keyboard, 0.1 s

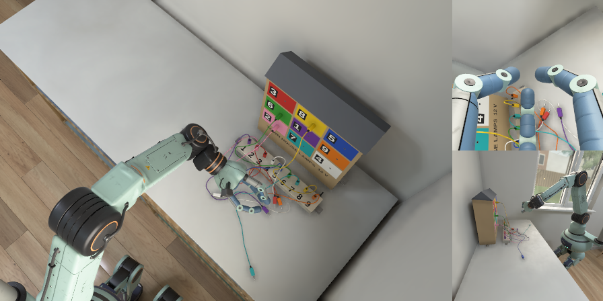R 105 1052 283, 74 45 -50, -53 85 -4, 22, tips 0 -19 146, 16 9 147, -17 10 146. Base. Camera 1284, 1 92 38, 100 -1 0

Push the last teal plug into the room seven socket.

> a4 f15 s11 i3 e6
